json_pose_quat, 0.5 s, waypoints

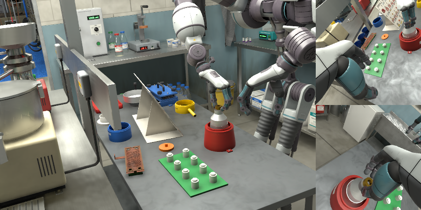R 500 185 200, 1 2 -100, -22 98 2, 35, tips 21 30 153, 34 85 155, 9 85 155. L 567 541 304, 1 0 -100, -65 76 -1, 69, tips 21 -13 153, 34 -102 155, 9 -103 155. Base. Camera 1265 1349 716, -35 -88 -34, -91 40 -9
{"right": {"position": [0.500, 0.185, 0.200], "rotation": [0.005, -0.110, 0.994, 0.011], "gripper": 0.035, "thumb": [0.021, 0.030, 0.153], "index": [0.034, 0.085, 0.155], "middle": [0.009, 0.085, 0.155]}, "left": {"position": [0.567, 0.541, 0.304], "rotation": [0.002, -0.344, 0.939, -0.003], "gripper": 0.069, "thumb": [0.021, -0.013, 0.153], "index": [0.034, -0.102, 0.155], "middle": [0.009, -0.103, 0.155]}, "base": [0.000, 0.000, 0.000]}

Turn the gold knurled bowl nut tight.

{"right": {"position": [0.501, 0.181, 0.199], "rotation": [-0.001, -0.583, 0.812, 0.008], "gripper": 0.033, "thumb": [0.021, 0.032, 0.153]}, "left": {"position": [0.568, 0.540, 0.304], "gripper": 0.070, "index": [0.034, -0.103, 0.155]}}
